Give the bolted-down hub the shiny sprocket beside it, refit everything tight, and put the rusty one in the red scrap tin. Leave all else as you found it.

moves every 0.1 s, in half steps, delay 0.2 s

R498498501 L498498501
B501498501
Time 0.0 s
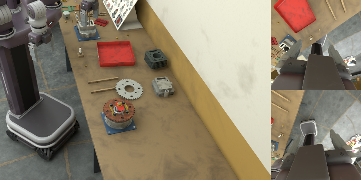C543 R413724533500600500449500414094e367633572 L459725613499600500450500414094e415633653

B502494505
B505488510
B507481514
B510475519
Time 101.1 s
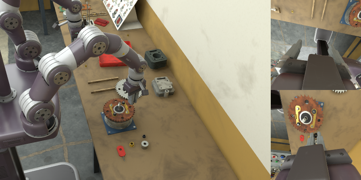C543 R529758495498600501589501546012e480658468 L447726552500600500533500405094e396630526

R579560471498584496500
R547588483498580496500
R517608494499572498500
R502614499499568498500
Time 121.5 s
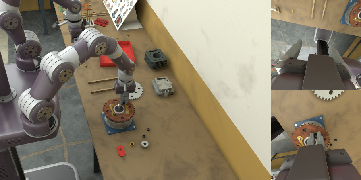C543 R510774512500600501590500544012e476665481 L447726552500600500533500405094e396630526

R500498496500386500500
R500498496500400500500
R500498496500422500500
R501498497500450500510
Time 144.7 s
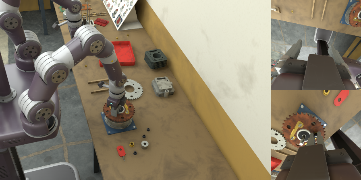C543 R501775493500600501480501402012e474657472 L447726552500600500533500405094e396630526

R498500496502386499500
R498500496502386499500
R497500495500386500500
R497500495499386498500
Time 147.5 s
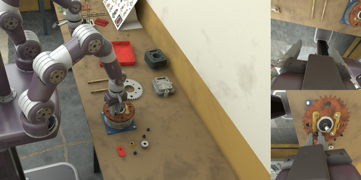C543 R500773492500600500598500520018e472655471 L447726552500600500533500405094e396630526

R499498498500614500500
R499498498500612500500
R497498499500612500500
R497500499500612500500
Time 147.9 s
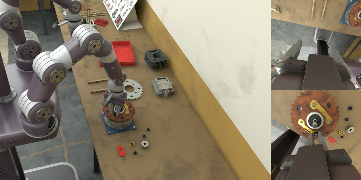C543 R500773492500600500585500447018e472655471 L447726552500600500533500405094e396630526

R499500498501612502500
R500498500501612502500
R500498500500614500500
R499498498500614500500
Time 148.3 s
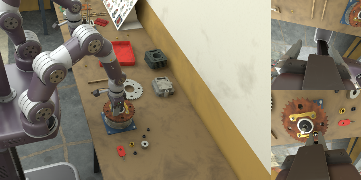C543 R500773492499600501516501401018e473655471 L447726552500600500533500405094e396630526

R497498499500612500500
R497498499500612500500
R499498498500612500500
R499500498500612500500
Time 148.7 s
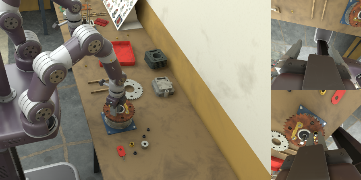C543 R500773492500600501435501424018e472655471 L447726552500600500533500405094e396630526

R499500498500612500500
R499498498500612500500
R499498498500610500500
R497498499500594500500
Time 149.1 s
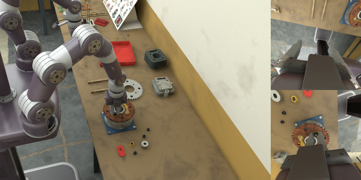C543 R500773492500600501400500510018e472655471 L447726552500600500533500405094e396630526

R497500499500570500500
R500506500500538500500
R500512500
R499508498500502500500
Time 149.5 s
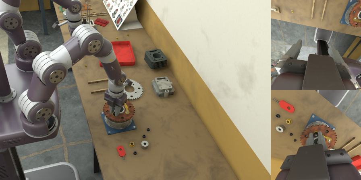C543 R500773492500600501419500559018e473656471 L447726552500600500533500405094e396630526

hold
hold
R497498499500500500482
hold
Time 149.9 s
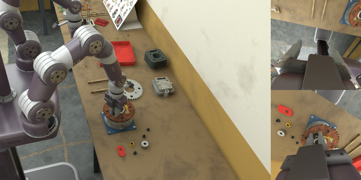C543 R500775492500600501420500560018e473657471 L447726552500600500533500405094e396630526

hold
hold
R499498498499494498500
R499498498499472498500
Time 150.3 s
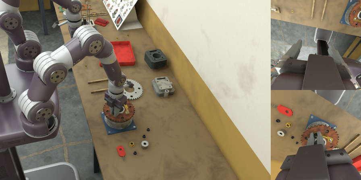C543 R500775492500600501420500560012e473657471 L447726552500600500533500405094e396630526

R499498498500446500500
R499498498500418500500
R499498498502396499500
R499498498502388499500
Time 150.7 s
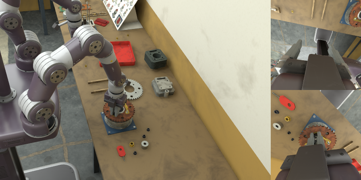C543 R500775492500600501401500514012e473657471 L447726552500600500533500405094e396630526

R499498498500386500500
R497498499500386500500
R497498499500386500500
R497498499502386499500
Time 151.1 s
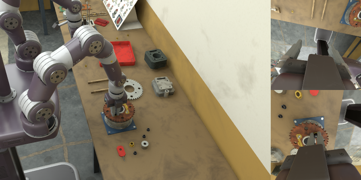C543 R501775492500600501425501434012e473657471 L447726552500600500532500405094e396630526

R497498499502386499500
R496498497499386498500
R496498497499386498500
R496498497500386500500
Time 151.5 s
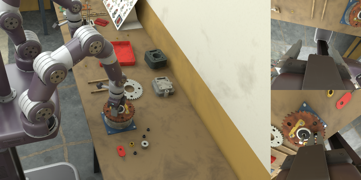C543 R501774493500600501491501400012e473657471 L447726552500600500533500405094e396630526

R496498497500386500500
R496498497500386500500
R496498497500386500500
R495498496500386500500
